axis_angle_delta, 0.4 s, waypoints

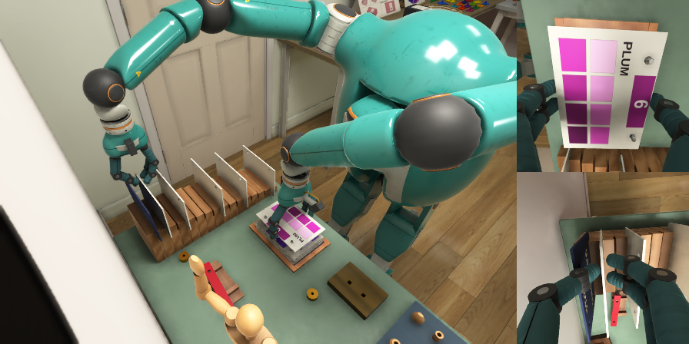R 617 -296 952, -1 0 -100, -100 1 1, 6, tips 0 -12 145, 12 12 146, -12 11 146. L 351 -43 823, 1 1 -100, 100 0 1, 101, tips 0 61 145, 12 -57 146, -12 -57 146. Base. Camera 728 307 1472, -45 -58 -68, -78 62 -1

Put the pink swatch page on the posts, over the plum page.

right position: 0.0 -0.1 -0.1; rotation: -0.29 -0.78 -0.55 0.1; gripper: 0.4; thumb: 0.0 0.3 0.1; index: 0.0 -0.4 0.1; middle: 0.0 -0.4 0.1
left position: 0.0 0.0 -0.5; rotation: -0.32 0.94 -0.04 0.5; gripper: 8.7; thumb: 0.0 -0.6 0.0; index: 0.0 0.3 0.1; middle: 0.0 0.4 0.0
base: -0.1 0.0 0.0
